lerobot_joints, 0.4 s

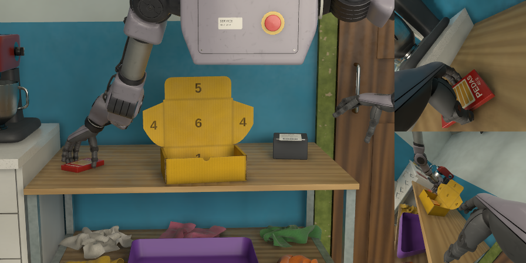R joints -26 73 120 142 -30 -88, 371 -271 1007, 28 50 -82, 41 71 57, 96, tips 15 -10 123, 26 103 125, 5 104 125, -16 104 122, -39 99 105. L joints 30 22 44 -16 -58 62, 544 585 836, -6 3 -100, -42 -91 0, 73, tips 16 -3 124, 25 -91 125, 5 -91 125, -15 -89 122, -37 -88 109. Torso joints 537. Base. Camera -1363 -77 1309, 97 14 -18, 14 -99 -1
{"right_j1.pos": -26.0, "right_j2.pos": 73.4, "right_j3.pos": 119.7, "right_j4.pos": 142.3, "right_j5.pos": -29.7, "right_j6.pos": -88.0, "right_grip.pos": 100, "right_thumb_x.pos": 14.6, "right_thumb_y.pos": -10.2, "right_thumb_z.pos": 123.5, "right_index_x.pos": 25.6, "right_index_y.pos": 102.5, "right_index_z.pos": 125.4, "right_middle_x.pos": 5.0, "right_middle_y.pos": 104.5, "right_middle_z.pos": 125.4, "right_ring_x.pos": -15.9, "right_ring_y.pos": 104.3, "right_ring_z.pos": 122.0, "right_little_x.pos": -39.2, "right_little_y.pos": 99.5, "right_little_z.pos": 104.6, "left_j1.pos": 29.5, "left_j2.pos": 21.7, "left_j3.pos": 44.3, "left_j4.pos": -16.0, "left_j5.pos": -58.0, "left_j6.pos": 62.0, "left_grip.pos": 76, "left_thumb_x.pos": 15.6, "left_thumb_y.pos": -3.1, "left_thumb_z.pos": 124.1, "left_index_x.pos": 24.5, "left_index_y.pos": -90.9, "left_index_z.pos": 125.4, "left_middle_x.pos": 5.0, "left_middle_y.pos": -90.6, "left_middle_z.pos": 125.1, "left_ring_x.pos": -14.6, "left_ring_y.pos": -89.4, "left_ring_z.pos": 121.6, "left_little_x.pos": -36.8, "left_little_y.pos": -88.4, "left_little_z.pos": 108.9, "t1.pos": 537.5, "forward.pos": 0.0, "left.pos": 0.0, "turn_left.pos": 0.0}

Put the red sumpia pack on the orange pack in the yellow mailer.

{"right_j1.pos": -26.1, "right_j2.pos": 73.4, "right_j3.pos": 119.7, "right_j4.pos": 142.3, "right_j5.pos": -29.7, "right_j6.pos": -88.0, "right_grip.pos": 100, "right_thumb_x.pos": 14.7, "right_thumb_y.pos": -10.4, "right_thumb_z.pos": 123.4, "right_index_x.pos": 25.9, "right_index_y.pos": 104.3, "right_index_z.pos": 125.5, "right_middle_x.pos": 5.0, "right_middle_y.pos": 104.7, "right_middle_z.pos": 125.4, "right_ring_x.pos": -16.1, "right_ring_y.pos": 104.3, "right_ring_z.pos": 121.9, "right_little_x.pos": -40.0, "right_little_y.pos": 101.5, "right_little_z.pos": 103.2, "left_j1.pos": 27.9, "left_j2.pos": 22.3, "left_j3.pos": 49.3, "left_j4.pos": -14.5, "left_j5.pos": -61.1, "left_j6.pos": 60.6, "left_grip.pos": 58, "left_thumb_x.pos": 15.5, "left_thumb_y.pos": -14.8, "left_thumb_z.pos": 124.1, "left_index_x.pos": 24.5, "left_index_y.pos": -86.2, "left_index_z.pos": 125.4, "left_middle_x.pos": 5.0, "left_middle_y.pos": -88.5, "left_middle_z.pos": 124.7, "left_ring_x.pos": -14.7, "left_ring_y.pos": -89.2, "left_ring_z.pos": 121.6, "left_little_x.pos": -36.2, "left_little_y.pos": -85.5, "left_little_z.pos": 109.4, "t1.pos": 537.6, "forward.pos": 0.1, "left.pos": 0.1, "turn_left.pos": 0.0}
